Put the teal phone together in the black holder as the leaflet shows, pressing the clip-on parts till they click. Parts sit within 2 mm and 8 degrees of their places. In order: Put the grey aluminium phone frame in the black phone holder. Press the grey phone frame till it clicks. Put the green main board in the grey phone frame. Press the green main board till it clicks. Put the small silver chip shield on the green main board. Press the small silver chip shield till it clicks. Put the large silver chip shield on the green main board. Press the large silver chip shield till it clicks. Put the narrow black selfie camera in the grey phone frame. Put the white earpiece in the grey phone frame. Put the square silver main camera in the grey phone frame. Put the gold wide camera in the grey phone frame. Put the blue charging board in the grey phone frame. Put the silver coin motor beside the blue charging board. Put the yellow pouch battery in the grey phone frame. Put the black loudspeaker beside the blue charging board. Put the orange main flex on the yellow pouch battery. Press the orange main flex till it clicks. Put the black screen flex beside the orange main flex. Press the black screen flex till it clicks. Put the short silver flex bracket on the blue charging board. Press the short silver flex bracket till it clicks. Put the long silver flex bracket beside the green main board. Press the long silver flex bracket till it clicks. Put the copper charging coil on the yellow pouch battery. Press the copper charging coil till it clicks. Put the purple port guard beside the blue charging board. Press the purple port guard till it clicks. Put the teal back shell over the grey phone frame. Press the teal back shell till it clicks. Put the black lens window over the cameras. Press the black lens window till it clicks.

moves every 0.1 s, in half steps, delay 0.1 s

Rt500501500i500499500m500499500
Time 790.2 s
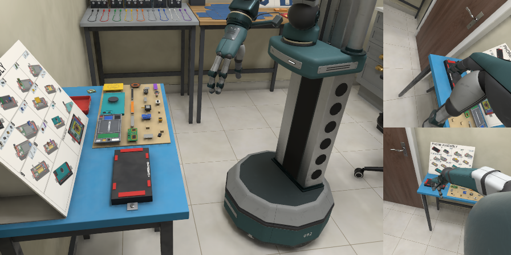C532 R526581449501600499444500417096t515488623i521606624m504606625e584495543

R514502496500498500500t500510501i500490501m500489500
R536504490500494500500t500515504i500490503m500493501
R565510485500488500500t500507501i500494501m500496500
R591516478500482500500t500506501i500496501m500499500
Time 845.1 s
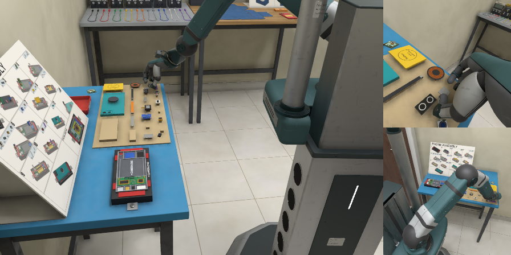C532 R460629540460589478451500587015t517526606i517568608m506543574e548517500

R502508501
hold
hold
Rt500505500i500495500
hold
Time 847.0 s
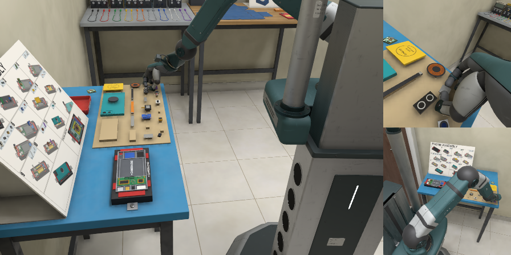C532 R460632541461589478451500587005t518531607i518559609m507543570e547519501

R511458512500502500500
R520454523500506500500
R527464527500506500500
R529480528500506500500
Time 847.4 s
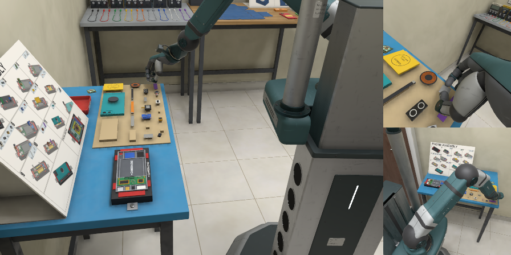C532 R462623544460589479453500588005t518531607i518559608m507544568e550514500

R517490518500504500500
R506498508
R501500503
hold
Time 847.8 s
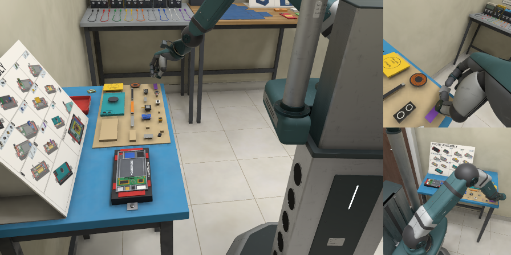C532 R465621547459589480455499589005t518531607i518559608m507544568e553512501

hold
B497500499
B491500498
B484500498
B477500497
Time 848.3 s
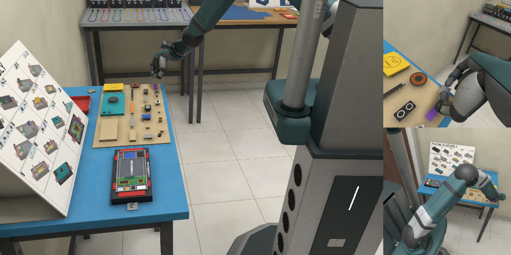C532 R466622546459589480455500590005t518531607i518559608m507544568e553512499

B470500495
B464500494
B458500494
B452500492
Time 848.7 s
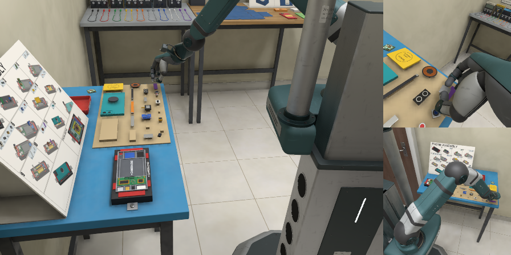C532 R467621536459589481457500590005t518531607i518559608m507544568e554512488

B447500491
B443501490
B439501490
B435501490
